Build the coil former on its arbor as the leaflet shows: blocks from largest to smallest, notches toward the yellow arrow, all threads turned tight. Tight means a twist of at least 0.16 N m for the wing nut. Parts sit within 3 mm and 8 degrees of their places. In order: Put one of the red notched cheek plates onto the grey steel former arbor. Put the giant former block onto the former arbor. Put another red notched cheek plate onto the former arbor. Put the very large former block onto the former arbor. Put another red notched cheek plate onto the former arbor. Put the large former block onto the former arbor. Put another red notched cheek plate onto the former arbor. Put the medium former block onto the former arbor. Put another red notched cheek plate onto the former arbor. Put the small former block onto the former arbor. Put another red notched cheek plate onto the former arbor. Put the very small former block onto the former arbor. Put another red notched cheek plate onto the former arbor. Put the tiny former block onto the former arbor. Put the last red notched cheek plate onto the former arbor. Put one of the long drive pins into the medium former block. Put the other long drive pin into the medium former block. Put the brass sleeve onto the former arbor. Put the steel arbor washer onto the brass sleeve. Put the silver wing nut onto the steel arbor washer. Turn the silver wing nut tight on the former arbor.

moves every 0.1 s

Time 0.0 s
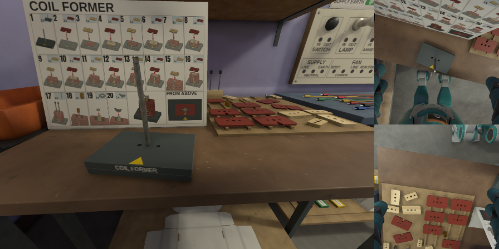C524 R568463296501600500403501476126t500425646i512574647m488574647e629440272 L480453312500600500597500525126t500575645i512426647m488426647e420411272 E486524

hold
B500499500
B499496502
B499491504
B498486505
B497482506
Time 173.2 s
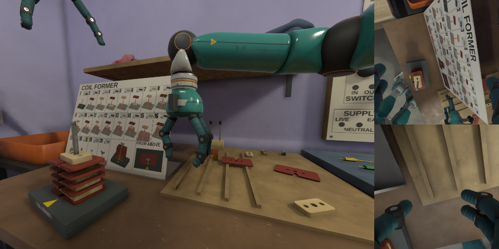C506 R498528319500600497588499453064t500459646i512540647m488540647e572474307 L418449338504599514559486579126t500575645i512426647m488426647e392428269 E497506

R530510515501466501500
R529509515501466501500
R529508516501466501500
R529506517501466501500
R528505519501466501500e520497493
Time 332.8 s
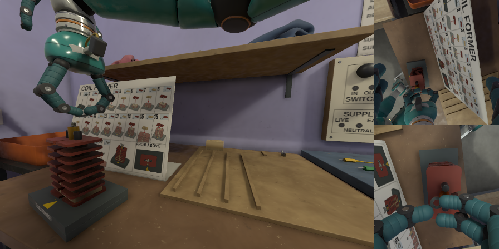C506 R445504313500600499455499411004t500488630i512511632m488506630e519457299 L419448340504599514560486579126t500575645i512426647m488426647e393427271 E497506

R479503505
R488501504
R496500502
Rt500502499i500495497
hold
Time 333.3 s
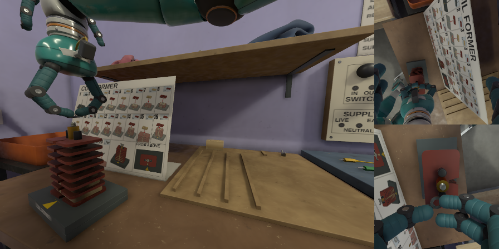C506 R441504315500600500455500411004t500487630i512511632m488506630e513457295 L419448340504599514560486579126t500575645i512426647m488426647e393427271 E497506

R500500499
R502501496
R506502492
R507504491
R505506493
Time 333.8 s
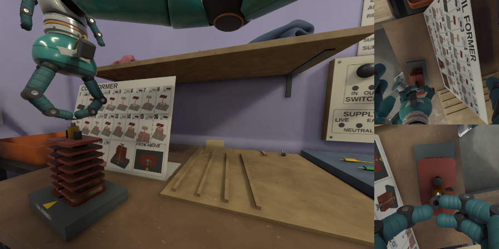C506 R443505312499600500455500411004t500487630i512511632m488506630e516458297 L419448340504599514560486579126t500575645i512426647m488426647e393427271 E497506

R502504496
hold
hold
R500501500
R499502500
R499503500
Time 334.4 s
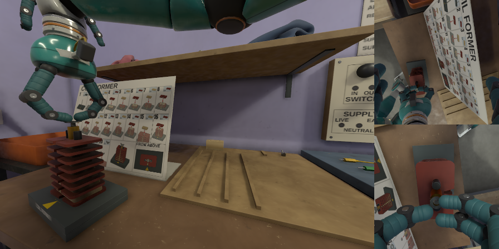C506 R443506311499600500455500411004t500487630i512511632m488506630e517459298 L419448340504599514560486579126t500575645i512426647m488426647e393427271 E497506

R499503500
R500503500
R500503500
R500503500
R500503500
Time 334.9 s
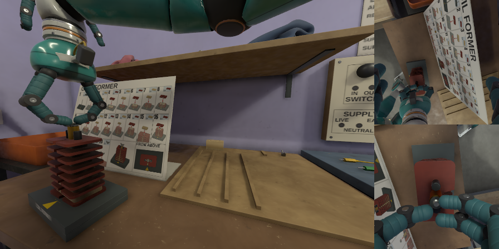C506 R443508311499600500455500411004t500487630i512511632m488506630e517460298 L419449340504599514560486579126t500575645i512426647m488426647e393427271 E497506

hold
hold
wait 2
Rt500502499i500497499
Rt500501500i500499500
Rt500499500i500501500m500501500
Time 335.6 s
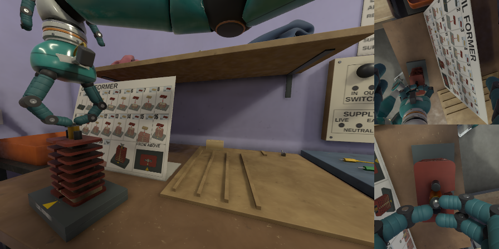C506 R443508311499600500455500411004t500487630i512511632m488506630e517460298 L419448340504599514560486579126t500575645i512426647m488426647e393427271 E497506

Rt500498500i500502500m500503500
Rt500496500i500504500m500504500
Rt500495500i500505500m500505500
Rt500493500i500510500m500511501
Rt500495500i500510500m500510501
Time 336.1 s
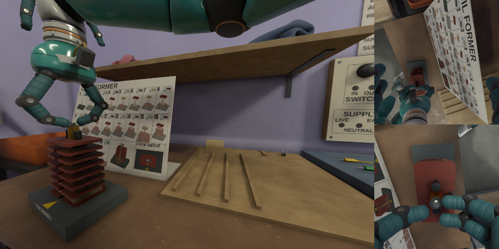C506 R443508311499600500455500411013t500483630i512514631m488510630e517460298 L419449340504599514560486579126t500575645i512426647m488426647e393427271 E497506

Ri500505500
Rm500504500
Ri500499500
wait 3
Rt500499502i500501502m500502503
Rt500488510i500513510m500513511
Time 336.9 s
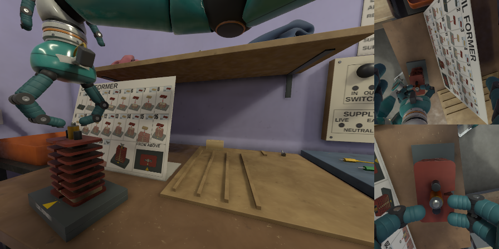C506 R443509311499600500455500411026t500478630i512521631m488521631e517460298 L419448340504599514560486579126t500575645i512426647m488426647e393427271 E497506

Rt500469517i500532517m500533517
Rt500456513i500541513m500541513
Rt500464506i500535505m500535505
Ri500520500m500520500
Rt500488498i500513498m500513498
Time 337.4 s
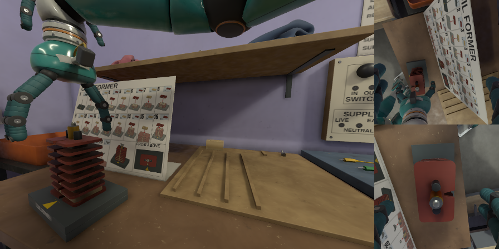C506 R443509311499600500455500411119t500431647i512567648m488567648e517460298 L419448340504599514560486579126t500575645i512426647m488426647e393427271 E497506

Rm500507499
Rt500496499
hold
R500496500t500509500i500491500m500491500
R501489500t500512500i500488500m500488500
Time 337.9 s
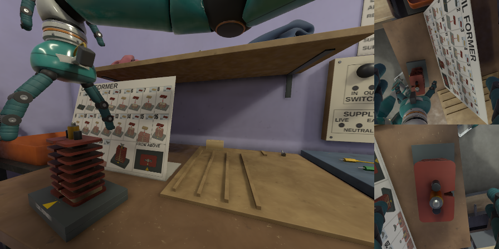C506 R443508311499600500455500411126t500425646i512573647m488574647e517460298 L419448340504599514560486579126t500575645i512426647m488426647e393427271 E497506

R510483497t500511500i500488500m500489500
R526481492t500508499i500489499m500490499
R540486491500501499500t500507500i500489500m500489500
R550495493500504499500t500506500i500488500m500489500
R552507498500508500500t500506500i500487500m500488500
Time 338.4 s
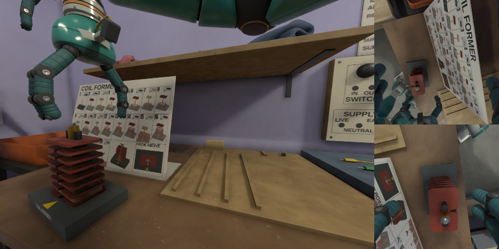C506 R456501308500600500453500412096t500441646i512554647m488555647e532456305 L419448340504599514560486579126t500575645i512426647m488426647e393427271 E497506

R550517506500512500500t500507500i500488500m500489500
R548524512499514499500t500508500i500488500m500489500
R547527514499515499500t500508500i500488500m500488500
R547527514499516499500t500509500i500488500m500488500
R547527514499515499500t500509500i500488500m500488500
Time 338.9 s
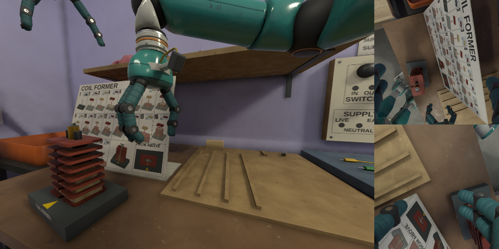C506 R485513313500600500431500427064t500454646i512534647m488536647e560464309 L419449340504599514560486579126t500575645i512426647m488426647e393427271 E497506

R546527514500515499500t500509500i500488500m500488500
R546526513500515499500t500511500i500495500m500488500
R547525514500515500500t500512500i500495500m500494500
R548524514500515500500t500512500i500496500m500495500
R549521515500516500500t500509500i500499500m500499500
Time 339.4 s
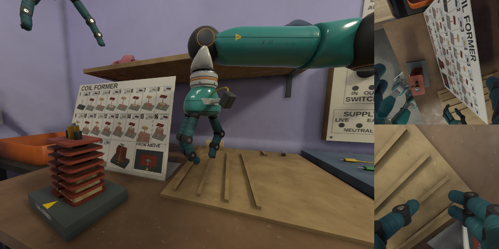C506 R511527320499600500414500449035t500470646i512522647m488522647e585471305 L419448340504599514560486579126t500575645i512426647m488426647e393427271 E497506

R550518515500516499500t500506498i500494499m500494498
R550515515500516499500t500504500i500499500m500499500
R551512515500517500500t500505498i500497499m500496499
R552509516500518500500t500510497i500494498m500494498
R553506516500517499500t500502500i500501500m500501500
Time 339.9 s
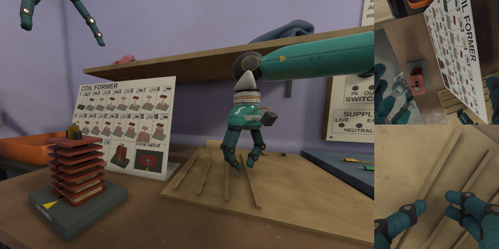C506 R539535328499600500402499479020t500480644i512518646m488517646e606473294 L419448340504599514560486579126t500575645i512426647m488426647e393427271 E497506

R553504516500517499500
R552502515500517500500
R552501515500517500500t500498501i500502501
R552500516500517500500e518492481
R552501518500517500500e514493484
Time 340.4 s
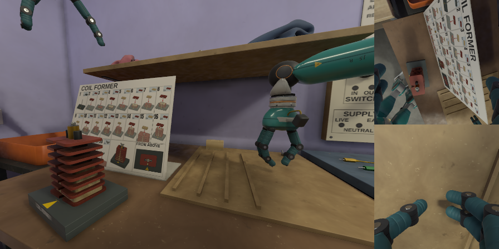C506 R566537335500600500401500510024t500479645i512520647m488520646e618471281 L418449338504599514559486579126t500575645i512426647m488426647e392428269 E497506

R551500520500518500500e511495486
R545499525501515500500
R537501530500510499500
R529502535500506499500
R521501539
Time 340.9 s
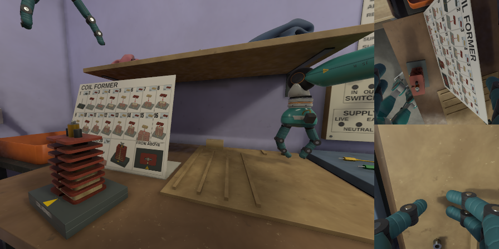C506 R589536349500600500406500533024t500479646i512521647m488520646e618471281 L418449338504599514559486579126t500575645i512426647m488426647e392428269 E497506

R516502540
R514502541
R511501537
R507501528501500500500
R504501517
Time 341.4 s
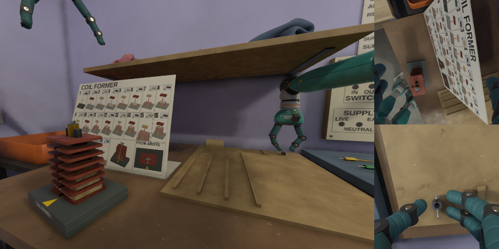C506 R597536369499600500406500534024t500479646i512521647m488520646e603475294 L418449338504599514559486579126t500575645i512426647m488426647e392427269 E497506

R502500507
hold
hold
hold
R501506500500498500500
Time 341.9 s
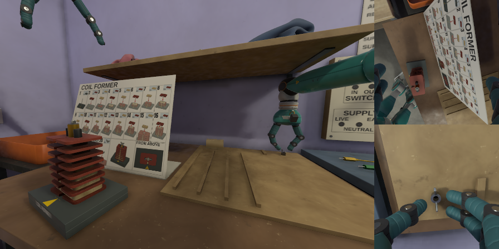C506 R597537371500600500406500533024t500479646i512521647m488520646e601475296 L418448338504599514560486579126t500575645i512426647m488426647e392427269 E497506

R502511500500496500500
R502512500500496500500
R501510500
R501508500
R500507500
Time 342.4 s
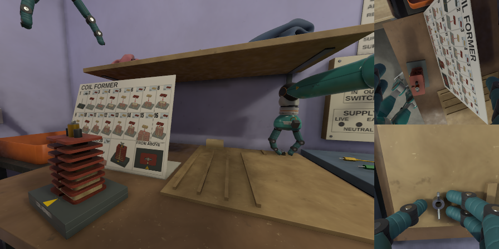C506 R598541370500600500404500529024t500479645i512521647m488520646e601478296 L418448338504599514559486579126t500575645i512426647m488426647e392428269 E497506

hold
R500505500
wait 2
Rt500503501i500495500m500497501
R500504500m500496501
R499503499t500504500i500495500m500495500
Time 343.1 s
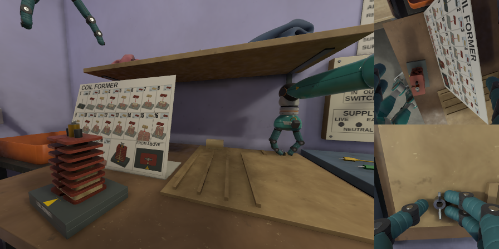C506 R599541371500600500404500530019t500481646i512517647m488517647e601478296 L418449338504599514559486579126t500575645i512426647m488426647e392428270 E497506

R498502499t500505500i500495500m500494500
Rt500505500i500495500m500494500
R499501500t500505500i500495500m500494500
Rt500505500i500494500m500494500
Rt500505500i500494500m500494500
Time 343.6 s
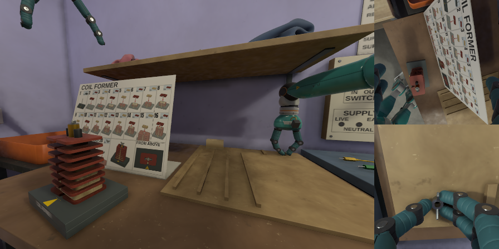C506 R598541370500600500404500529008t500485646i512511647m488510648e602478296 L418448338504599514559486579126t500575645i512426647m488426647e392428269 E497506

Rt500502499i500499499m500498499
Rt500506497i500496497m500495497
Rt500510495i500494496m500493496
Rt500512495i500492497m500491496
R499499500m500492497
